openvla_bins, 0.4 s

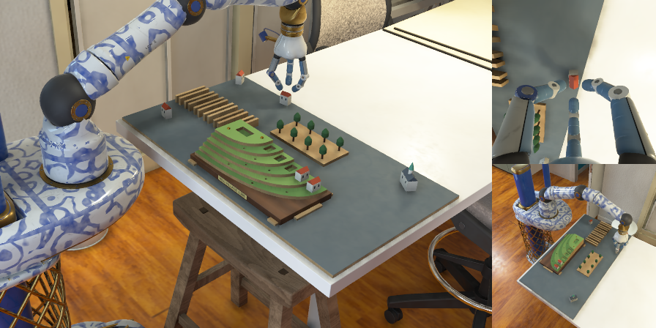R 114 -218 1766, -3 83 56, 92 -19 33, 30, tips 0 -23 146, 20 12 147, -20 11 147. Base. Camera 864, 4 -83 -55

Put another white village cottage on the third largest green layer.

128 134 132 126 126 127 58 128 126 128 129 129 128 127 130 128 128 128 128
